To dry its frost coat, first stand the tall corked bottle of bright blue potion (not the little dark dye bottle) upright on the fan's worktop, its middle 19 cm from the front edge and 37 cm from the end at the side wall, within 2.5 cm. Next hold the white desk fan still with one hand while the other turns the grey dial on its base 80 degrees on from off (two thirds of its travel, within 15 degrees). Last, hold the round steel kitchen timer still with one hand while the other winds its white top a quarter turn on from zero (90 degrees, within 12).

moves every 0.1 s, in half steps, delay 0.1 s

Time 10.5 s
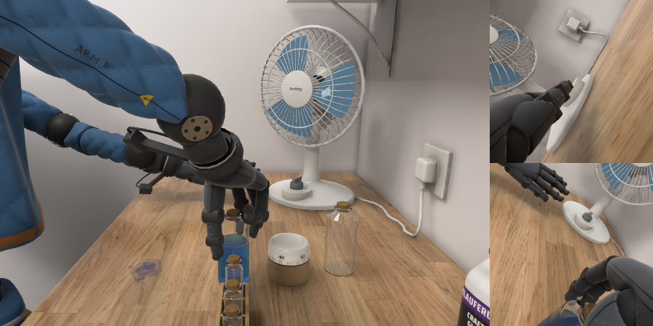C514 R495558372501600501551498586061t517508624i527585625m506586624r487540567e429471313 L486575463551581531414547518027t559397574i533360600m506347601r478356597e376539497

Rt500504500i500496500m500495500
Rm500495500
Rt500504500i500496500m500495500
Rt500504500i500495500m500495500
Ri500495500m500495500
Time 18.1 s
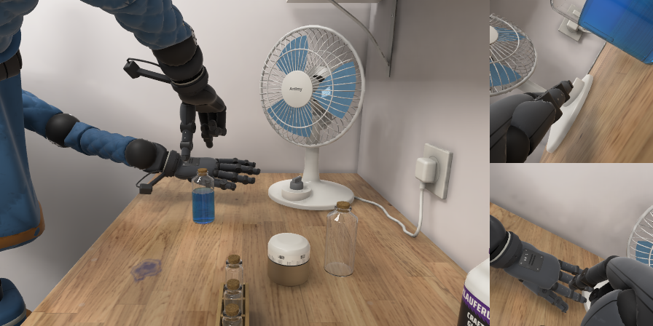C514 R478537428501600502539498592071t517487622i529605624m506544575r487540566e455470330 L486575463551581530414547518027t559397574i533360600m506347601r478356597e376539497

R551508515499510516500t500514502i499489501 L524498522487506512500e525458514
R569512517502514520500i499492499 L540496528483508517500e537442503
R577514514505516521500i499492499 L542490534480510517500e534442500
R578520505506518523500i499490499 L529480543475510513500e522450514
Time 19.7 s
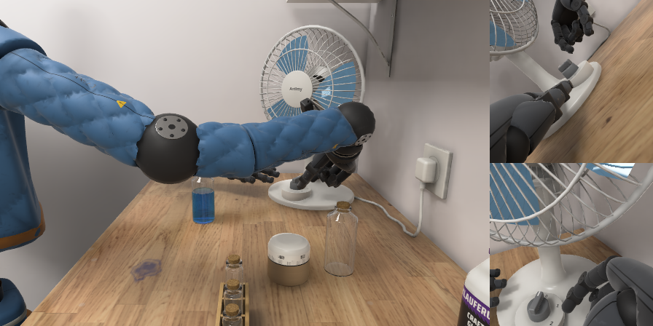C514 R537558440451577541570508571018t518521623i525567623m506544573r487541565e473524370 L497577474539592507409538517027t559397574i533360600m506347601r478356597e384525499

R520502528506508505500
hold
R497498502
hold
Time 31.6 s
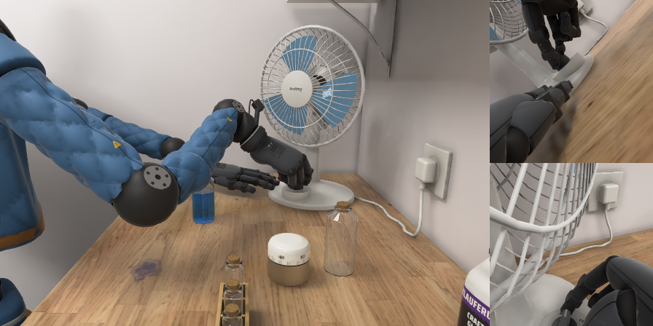C514 R530561452532582548578506437014t517525624i525566624m506545563r486543556e463543376 L498584474542591506410540517028t558397574i533357596m506347601r478356597e384528493

Li499503504
Lm500507507
hold
hold
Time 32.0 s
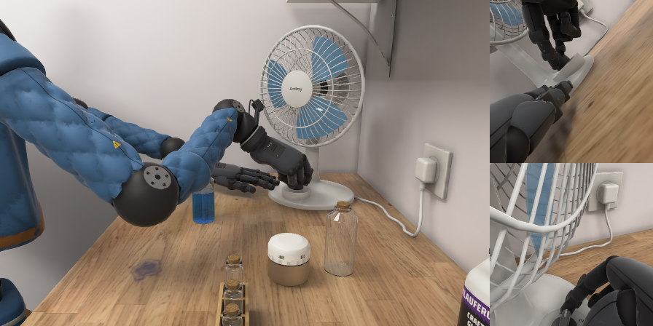C514 R529561452532582548578506437014t517525624i525566624m506545563r486543556e463543376 L498584474542591506410540517028t558397574i533357596m506347601r478356597e384528493

hold
hold
Li499502503
hold
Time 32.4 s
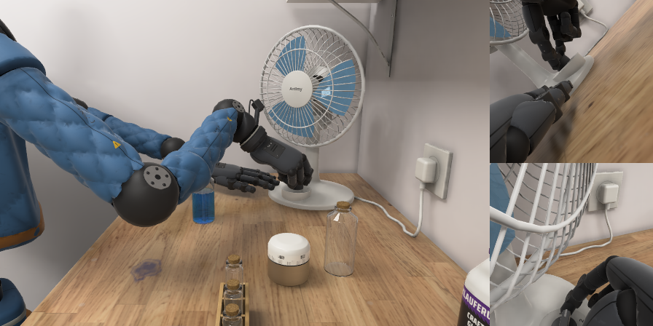C514 R530561452532582548578506437014t517525624i525566624m506545563r486543556e463543376 L498584474542591506410540517028t558397574i533357597m506347601r478356597e384528493

hold
Li499504504
Lm500506507
Li499504503
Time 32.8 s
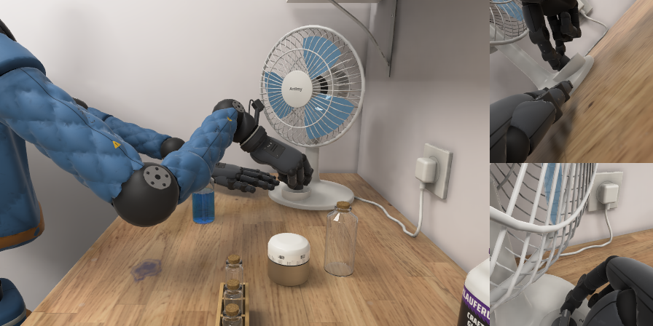C514 R530561452532582548578506437014t517525624i525566624m506545563r486543556e463543376 L498584474542591506410540517028t558397574i533357597m506347601r478356597e384528493

Li499502502
hold
hold
hold
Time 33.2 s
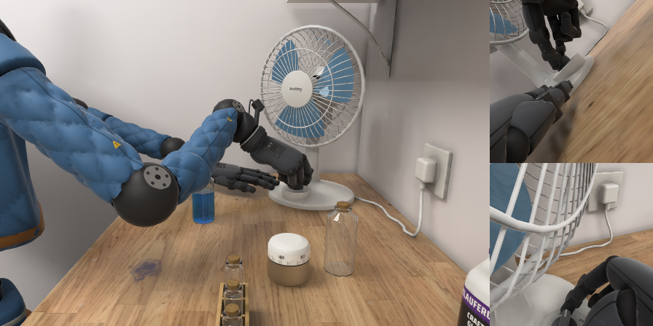C514 R530561452532582548578506437014t517525624i525566624m506545563r486543556e463543376 L498584474542591506410540517028t558397574i533357596m506347601r478356597e384528493

hold
hold
Lm500506506
hold
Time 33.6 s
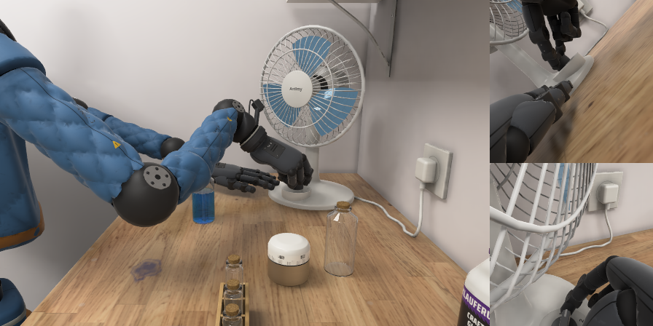C514 R530561452532582548578506437014t517525624i525566624m506545563r486543556e463543376 L498584474542591506410540517028t558397574i533357596m506347601r478356597e384528493

hold
hold
Rt501508498i499493498
Rt500499500i500499500 Lm500507507
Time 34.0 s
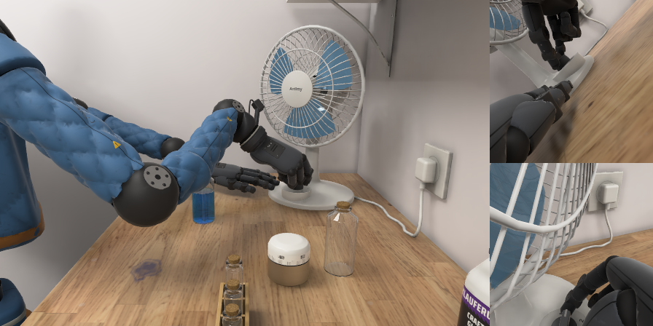C514 R530561452532582548578506437014t517525624i525566624m506545563r486543556e463543376 L498584474542591506410540517028t558397574i533357596m506347601r478356597e384528493

Ri500501500
Rt500499500i500502500
Rt500499500i500502500
Rt500498500i500503500
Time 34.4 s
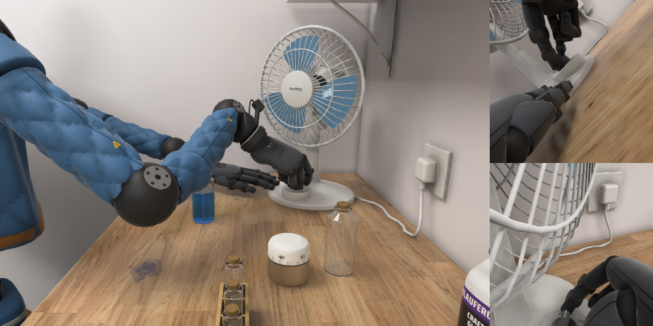C514 R530561452532582548578506437017t517523624i525567625m506545563r486543556e463543376 L498584474542591506410540517028t558397574i533357596m506347601r478356597e384528493

Rt500492500i501508500m500499504r500498504 Lm500507508
Rt500487500i501514500m500498507r500499505
Rt500484500i501517500m500499508r500499505
Rt500486500i501515500m500500506r500499506
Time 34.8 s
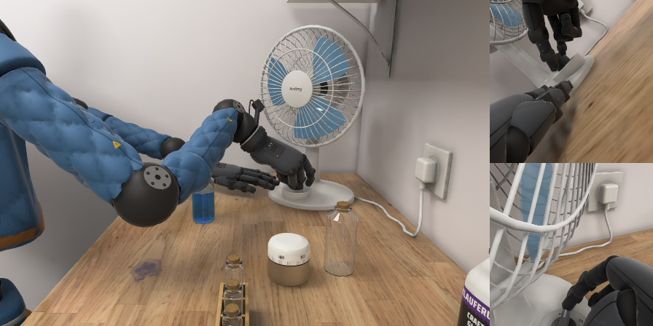C514 R530562452532582547578506437028t517515624i526576625m506544567r487542559e463543376 L498584474542591506410540517028t558397574i533357596m506347601r478356597e384528493

Rm500501505 Lm500507507
Rr500499504
Rm500500502
hold
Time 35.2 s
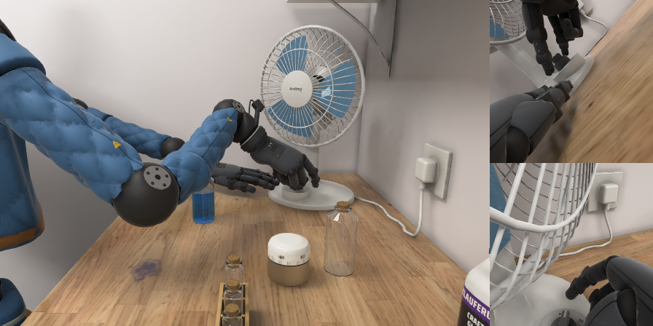C514 R530562452532582548578506437049t517502624i528590625m506544574r487541565e463543376 L498584474542591506410540517028t558397574i533357596m506347601r478356597e384528493

hold
hold
R491492491
R482484476
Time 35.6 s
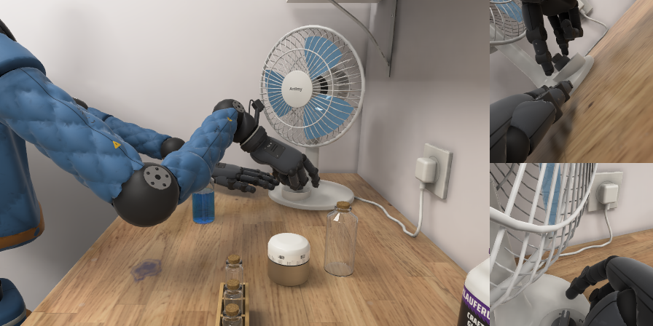C514 R530562452532582548578506437049t516501624i528590625m506544575r487540566e463543376 L498584474542591506410540517028t558397574i533357596m506347601r478356597e384528493

R480482465496496498500e501488460 L488494501
R484490465490486493500e502482452 L486468501501500509500
R489498468484480492500e501480450 L485454496499494508500
R491500470483480493500 L485458489492484503500i500499499m500499500
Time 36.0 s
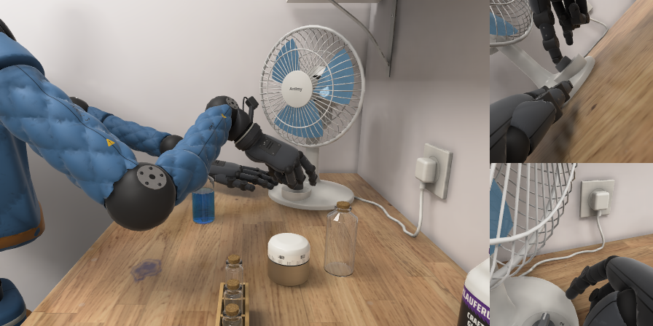C514 R527559446532583546581502441049t517501624i528590625m506544575r487540566e463541368 L497581474540591507409539517025t558397574i533359598m506352606r478356597e383527497

R493498470483480493500 L484472482488478497500i500498498m500495495
R495496469484478495500 L486486481483474493500m500495494e491520494
R495494469484476495500 L487492482480470490500e493518493
R495492466484476495500 L484494485482470488500e493518493
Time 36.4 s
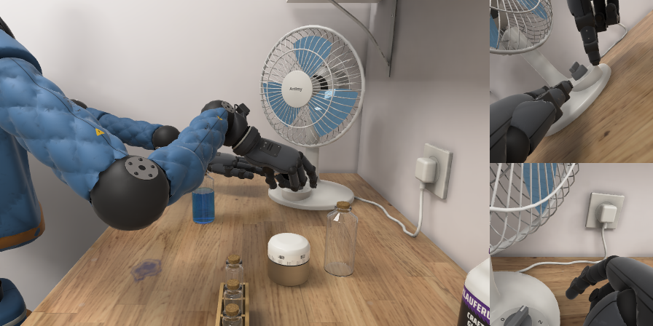C514 R526560439530587540589491455049t517501624i528590625m506544575r487540566e463536358 L495575470540591504409540499027t558397574i533358597m506349604r478356597e381530499

R494490465485478496500 L479494485480472490500m500499499e491518494
R495488462483478497500 L478492486480474490500e490516497
R495488462484476499500 L475492489480474490500e489518495
R495486459484476499500 L473492490479472488500e488520494
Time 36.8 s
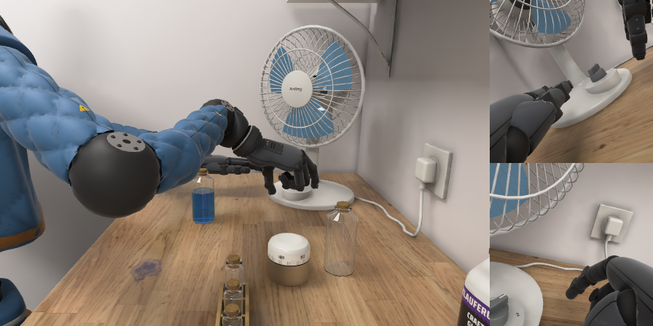C514 R525559431526591534595483473049t517501624i528590625m506544575r487540566e463526347 L491574467547588500415545473028t558397574i533358597m506347601r478356597e379534499

R496482456484476499500 L473488490479474488500e490514497
R494482455486476501500 L471488491479474488500e490516497
R494482455487476502500 L470486492477474489500e487520492
R494480455487476502500 L467488492477474489500e487520492
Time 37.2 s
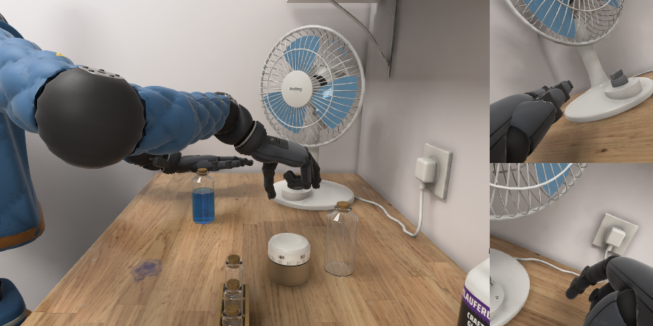C514 R524556421521594527598481493049t517501624i528590625m506544575r487540566e463507336 L486572465555583497427546449028t558397574i533358597m506347601r478356597e376538498

R492478454487476502500 L466484495477474489500e492512496
R491480450487476502500 L465486496477476489500e492512496
R491480447487474502500 L466484495477476489500e489516491
R492482444488474504500 L465484493477476489500e490516490
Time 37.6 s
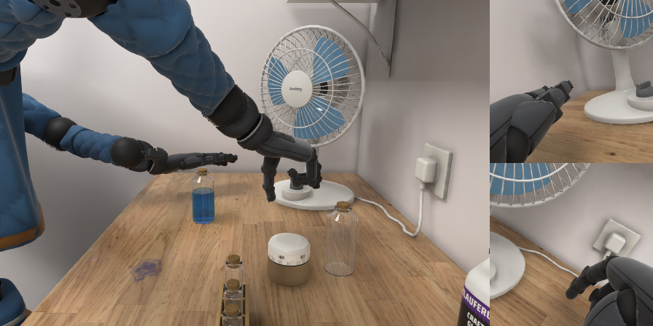C514 R523553411515597521598482513049t517501624i528590625m506544575r487540566e461474335 L480569464563578494443541429028t558397574i533358597m506347601r478356597e373542498

R491482443488476504500 L464482494477474489500e495510494
R491484443488476504500 L462484495477474489500e495508494
R489486444488474504500 L464484494477476489500e492512489
R489488444490472503500 L464482494477476489500e492512486
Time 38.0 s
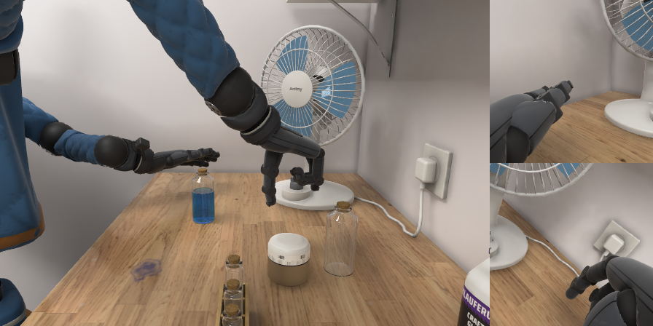C514 R521550399509599514594487533049t517501624i528590625m506544575r487540566e455457337 L472566462570571493461531413028t558397574i533358597m506347601r478356597e371545496

R488490442490474503500 L464482494476476490500e497506490
R487494441490474503500 L465482493476476490500e499504488
R488496442490474503500 L465482493479476491500e497510482
R486498446492476503500 L468482493480478492500
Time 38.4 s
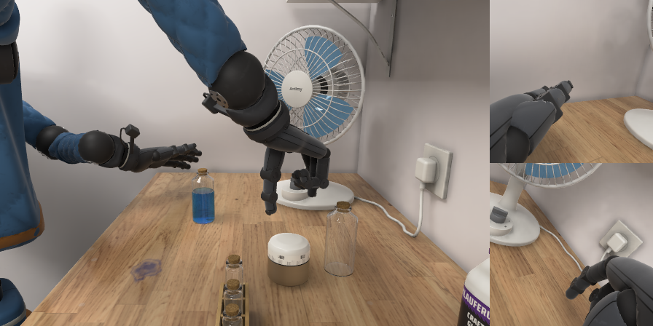C514 R519549386504600508585492552049t517501624i528590625m506544575r487540566e450449339 L465562461577564495480516403028t558397574i533358597m506347601r478356597e369547494

R488500452492480503500 L474486494483482493500
R489500461493484500500 L478488494485484493500e501502487
R491500474496490501500 L485490496489490495500e505496494
L492494499496496498500
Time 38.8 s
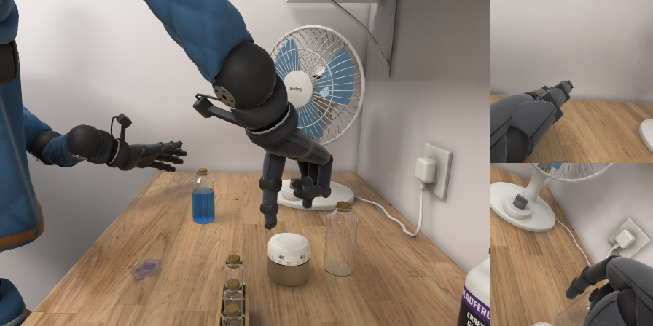C514 R517549375502600503576497565049t517501624i528590625m506544575r487540566e448447339 L460559460581559498495503400028t558397574i533358597m506347601r478356597e368550491

hold
hold
hold
hold
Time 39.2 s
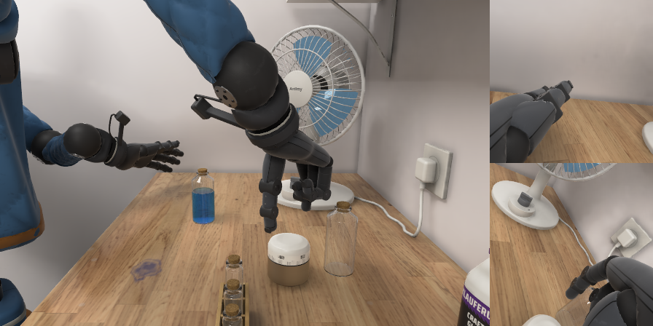C514 R517549374502600502575497566049t517501624i528590625m506544575r487540566e448447339 L459559460581558498497501400028t558397574i533358597m506347601r478356597e368550491

hold
Lt510508504i499505506m500510509r500502503
Lt522532520i498517516m500549524r503525518
Lt514562538i497527522m500592506r507576517
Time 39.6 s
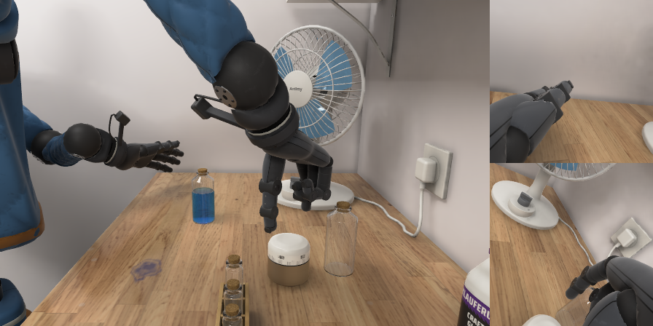C514 R517549374502600502575497566049t517501624i528590625m506544575r487540566e448447339 L459559460581558498497501400028t560398575i533358598m506349604r478356597e368550491

Lt481584545i497526518m500592466r508597480
Lt441585530i498520511m500556455r505571451
Lt449555513i499512506m500517470r502528454
Lt466527500r500504479
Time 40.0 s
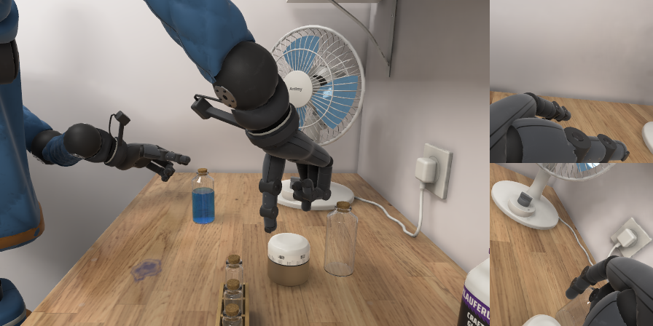C514 R517549374502600502575497566049t517501624i528590625m506544575r487540566e448447339 L459559460581558498497501400045t553483624i530388621m506453588r487456588e369550491

Lt488512496m500501494
Ri500499500 Lt493506498
R497512500t501502500i500496500
R498530501t500499500i500499500 Lt498501500
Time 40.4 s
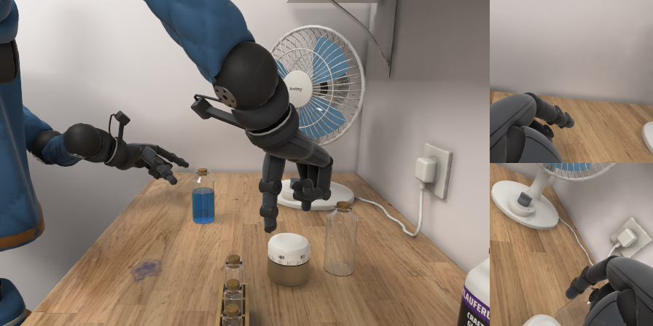C514 R517549374502600502575497566049t517501624i528590625m506544575r487540566e448447339 L459559460581558498497501400069t519512622i529396624m506456576r487460567e368550491

R498534501t500501500i500501500
R497526500
R496520501
R496520501
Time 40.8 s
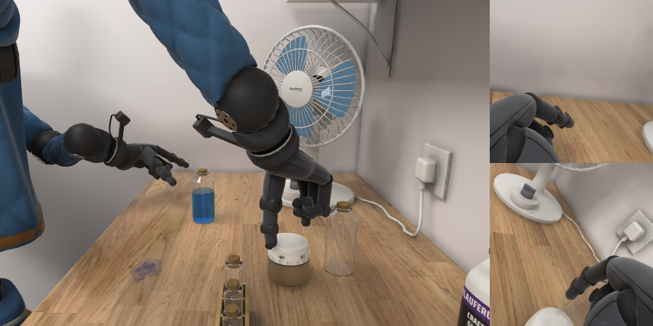C514 R517556374501600502575497566048t517502624i527590625m506544575r487540566e451452337 L459559460581558498497501400070t517512622i529396624m506457575r487460567e368550491

R497518500
R497514500
hold
hold
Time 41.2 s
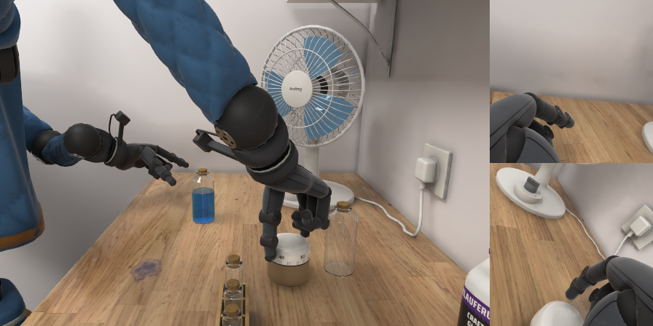C514 R517561374502600502575497566048t517502624i527590625m506544575r487540566e452456335 L459559460581558498497501400070t517513622i529396624m506457575r487460567e368550491

hold
Rt500502500i500496500
Rt500503500i499494500
Rt500503500
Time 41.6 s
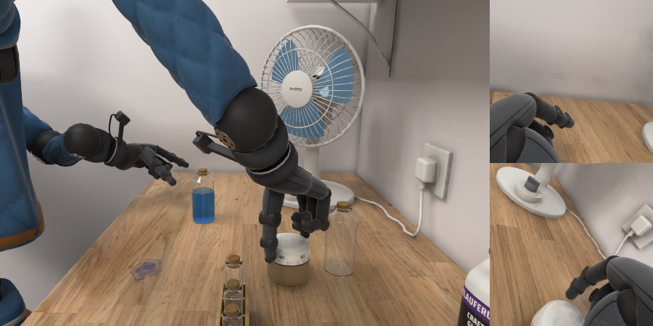C514 R517561374502600502575497566047t517503624i527589625m506544575r487540566e452456335 L459559460581558498497501400070t517513622i529396624m506457575r487460567e368550491

Rt500503500i500495500
Rt500503500i500495500
Rt500503500i500495500
Ri500499500
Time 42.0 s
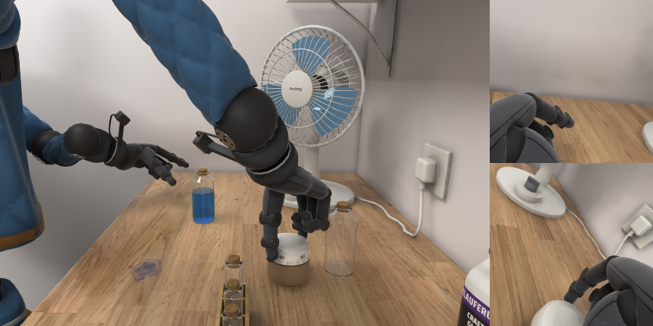C514 R517561374502600502575497566040t517506624i527582625m506544575r487540566e452456335 L459559460581558498497501400070t517513622i529396624m506457575r487460567e368550491

Rt500501500i500497500
Rt500507500i499491499m500500498r500500498
Rt501513499i499485498m500500497r500500497
Rt501515499i499485498m500500497
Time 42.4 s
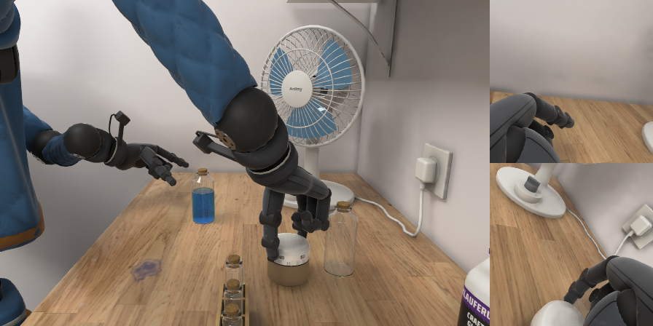C514 R517561374502600502575497566039t517507624i527581625m506544574r487540566e452456335 L459559460581558498497501400070t517513622i529396624m506457575r487460567e368550491

Rt501516499i499484498m500500497r500500497
Rt502516499i499484498m500500497r500500497
Rm500500497
Rm500500497r500500497
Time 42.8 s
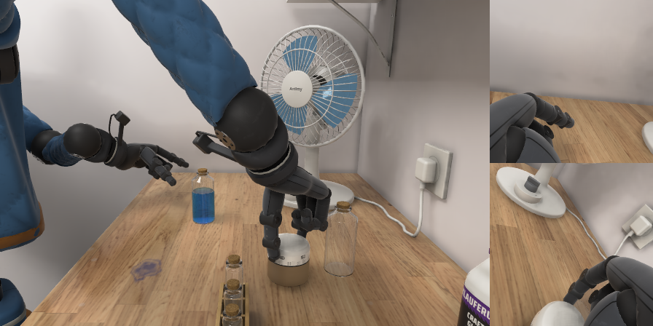C514 R517561374502600502575497566037t516508624i527580625m506544570r487540562e452456335 L459559460581558498497501400070t517513622i529396624m506457575r487460567e368550491

hold
Rm500500497r500501497
hold
Rm500500497
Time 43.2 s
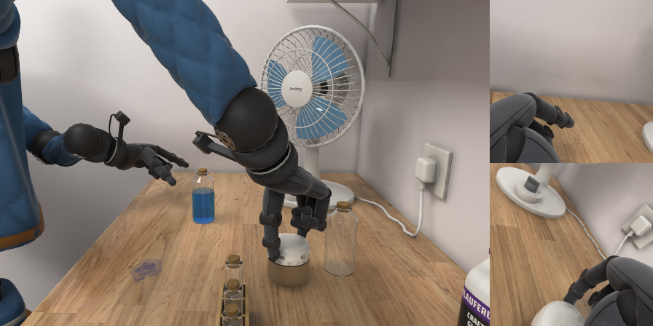C514 R517561374502600502575497566037t516508624i527580625m506544567r487541559e452456335 L459559460581558498497501400070t517513622i529396624m506457575r487460567e368550491

Rm500501498r500501499
hold
hold
hold
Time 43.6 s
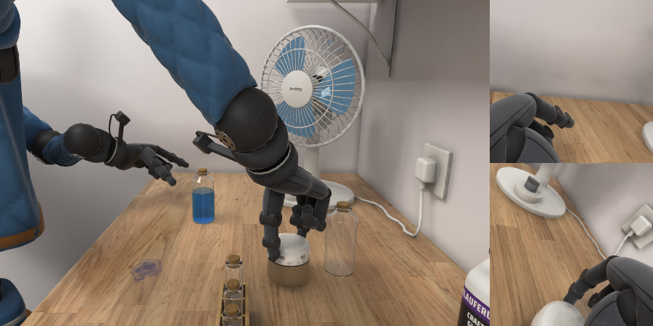C514 R517561374502600502575497566037t516508624i527580625m506545564r487542557e452456335 L459559460581558498497501400070t517513622i529396624m506457575r487460567e368550491

hold
hold
hold
hold
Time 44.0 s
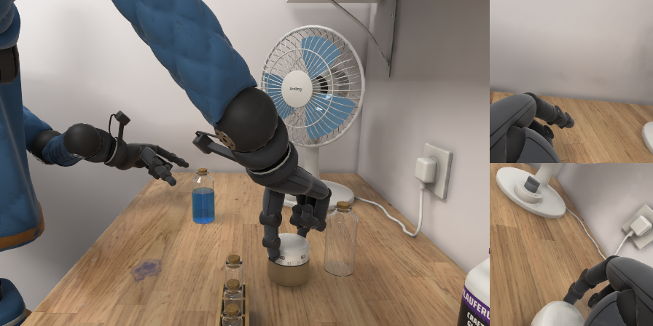C514 R517561374502600502575497566038t516508624i527580625m506545564r487542557e452456335 L459559460581558498497501400070t517513622i529396624m506457575r487460567e368550491

hold
hold
hold
hold
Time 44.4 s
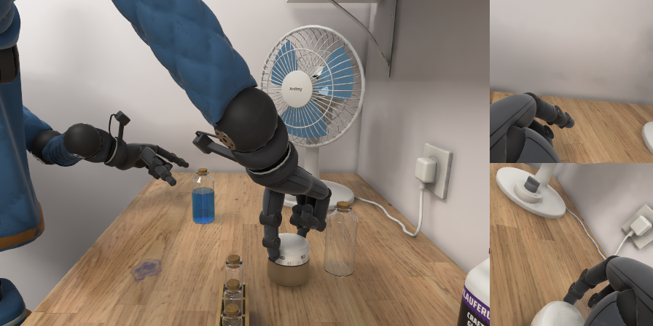C514 R517561374502600502575497566038t516508624i527580625m506545564r487542557e452456335 L459559460581558498497501400070t517513622i529396624m506457575r487460567e368550491

hold
Rt504516499i499483497m500500499r500501499
hold
hold
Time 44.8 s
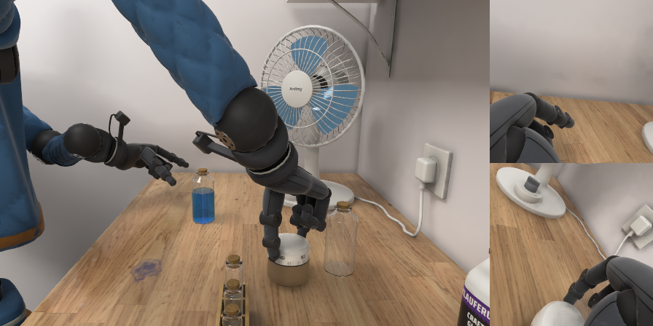C514 R517561374502600502575497566038t516508624i527580625m506545564r486543557e452456335 L459559460581558498497501400070t517513622i529396624m506457575r487460567e368550491

hold
R490480517500494500500
R484462536500488500500
R487456564499480498500
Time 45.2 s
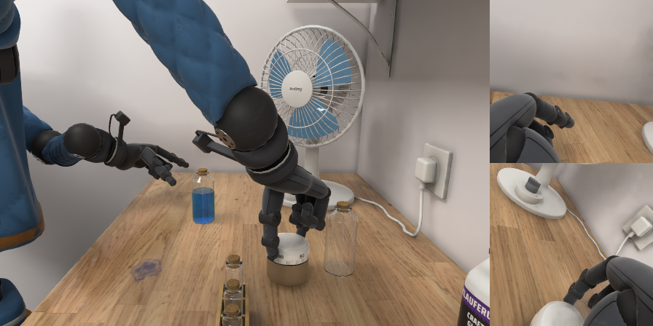C514 R516560375502600502574497567038t517508624i527579625m506545563r486543556e452455336 L459559459581558498497501400070t517513622i529396624m506457575r487460567e368550491

R492460585499472498500
R491468597500466500500
R487476598501466502500
R479484597501466502500
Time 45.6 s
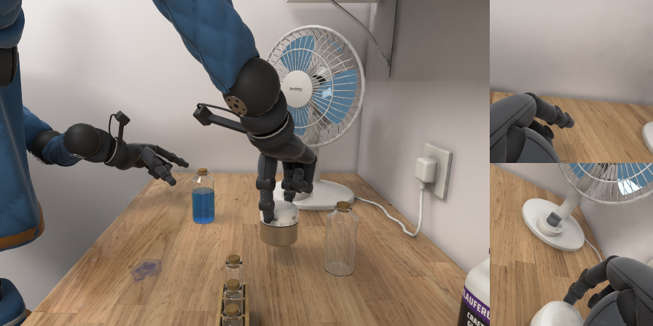C514 R515552392502600502559498581038t517508624i527579625m506545563r486543556e455449345 L459559460581558498497501400070t517513622i529396624m506457575r487460567e368550491

R471486597502466499500
R463490596502466499500
R459492594502466499500
R454496590502468499500
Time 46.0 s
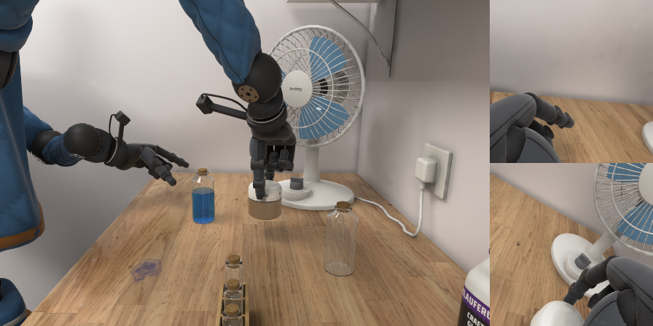C514 R509550414501600502537498593038t517508624i527579625m506545563r486543556e461448356 L459559460581558498497501400070t517513622i529396624m506457575r487460567e369550490

R450498588500468500500t501517499
R444502587500470500500
R440504585501470502500
R437508580503470500500
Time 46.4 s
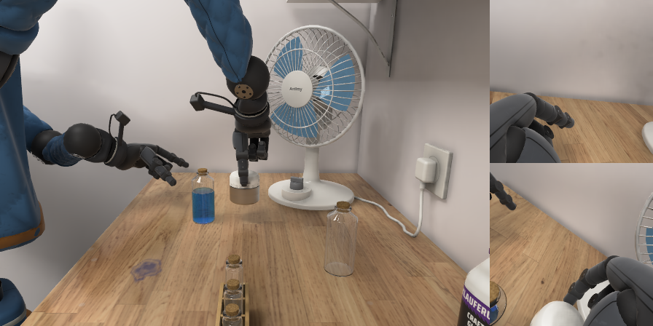C514 R499551433500600502513498599038t516508624i526579625m506545563r486543556e466448367 L459559460581558498497501400070t517513622i529396624m506457575r487460567e369550490

R436512576502472499500
R434518572502474499500
R436524568500476500500
R449524549501482502500
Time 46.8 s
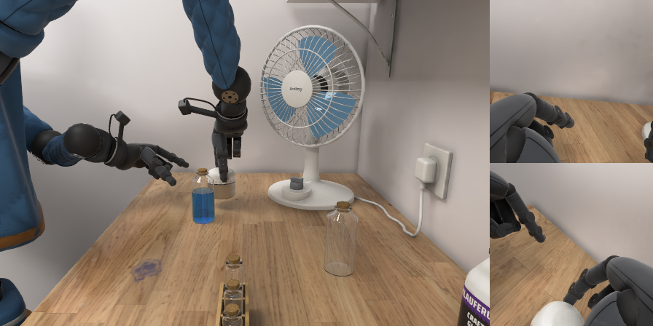C514 R486554450500600502492498600037t516508624i526579625m506545563r486543556e470450379 L459559460581558498497501400070t517513622i529396624m506457575r487460567e369550490

R468520528503490500500
R484514512502494499500
R492510503
R496504501
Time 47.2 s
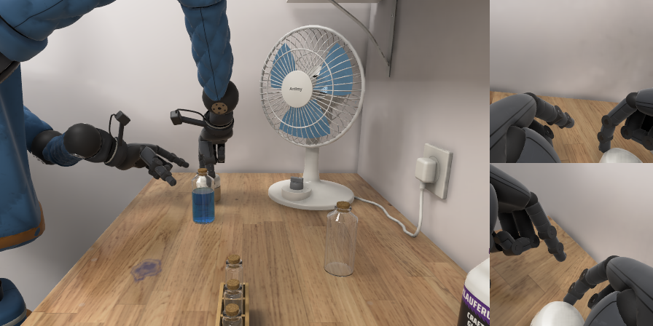C514 R478560458499600502482498598038t516508624i526579625m506545563r486543556e473455385 L459559460581558498497501400070t517513622i529396624m506457575r487460567e369550490

hold
hold
Rt504516499
hold
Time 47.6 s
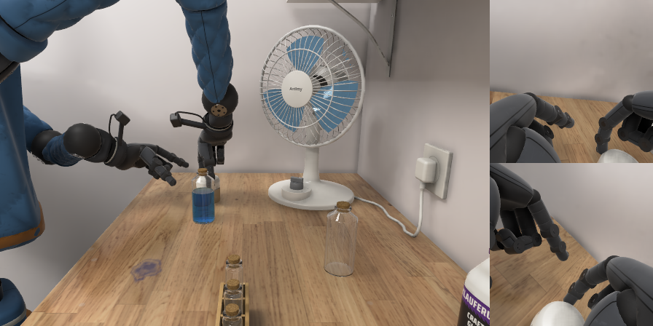C514 R478561458500600503481497598038t516508624i526579625m506545563r486543556e473455385 L459559460581558498497501400070t517513622i529396624m506457575r487460567e369549490

hold
hold
hold
hold
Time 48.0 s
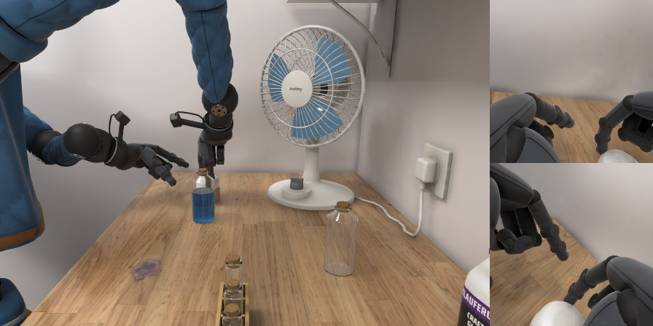C514 R478561458499600503481497598038t517508624i526579625m506545563r486543556e473455385 L459559460581558498497501400070t517513622i529396624m506457575r487460567e369550490

hold
hold
hold
hold
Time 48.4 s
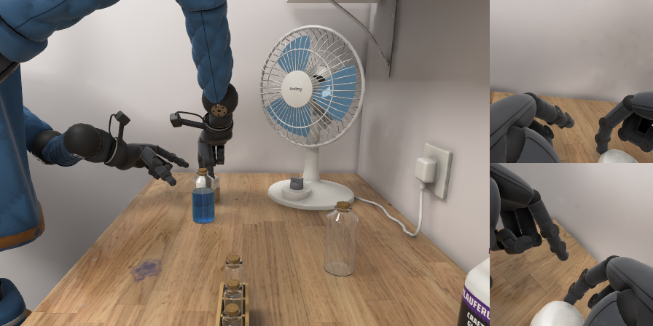C514 R478561458499600502481497598038t517508624i526579625m506545563r486543556e473455385 L459559460581558498497501400070t517513622i529396624m506457575r487460567e369550490

hold
hold
hold
hold
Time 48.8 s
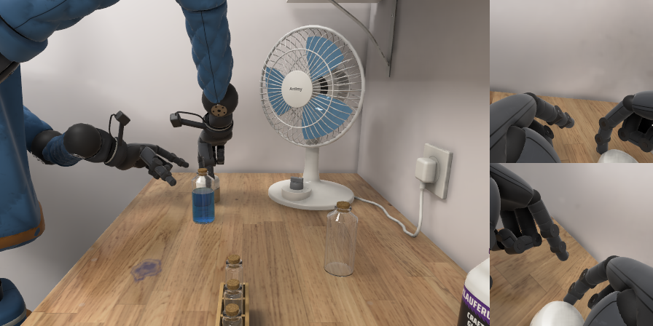C514 R478561458499600502481497598038t517508624i526579625m506545563r486543556e473455385 L459559460581558498497501400070t517513622i529396624m506457575r487460567e369550490

hold
hold
hold
hold
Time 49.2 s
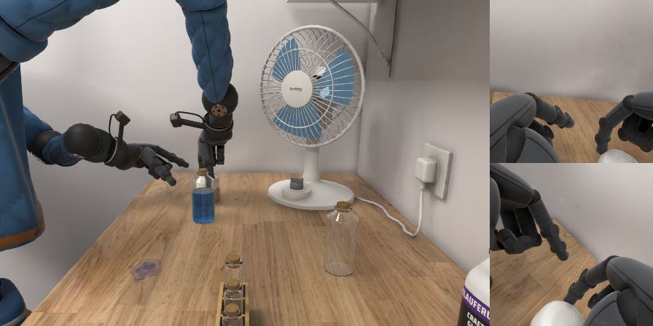C514 R478561458499600502481497598038t517508624i526579625m506545563r486543556e473455385 L459559460581558498497501400070t517513622i529396624m506457575r487460567e369550490

hold
hold
hold
hold
